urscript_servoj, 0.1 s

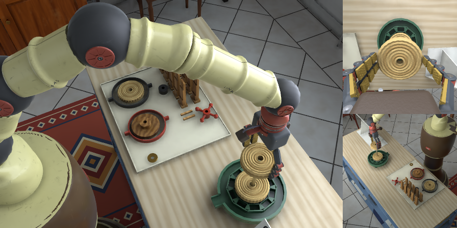R joints 33 34 19 74 0 52 -18, 601 -385 256, 0 1 -100, -27 -96 -1, 107. Torso joints 382. Base. Camera 127 -645 1163, 34 48 -81, 78 -62 -5
servoj([0.5842, 0.6002, 0.3307, 1.3001, -0.0003, 0.9087, -0.3115])
rq_move(48)
set_torso([0.382])
set_base([0.000, 0.000, 0.0000])

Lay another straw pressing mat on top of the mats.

servoj([0.5841, 0.6190, 0.3126, 1.3105, -0.0001, 0.8979, -0.3114])
rq_move(70)
set_base([0.000, 0.000, 0.0002])
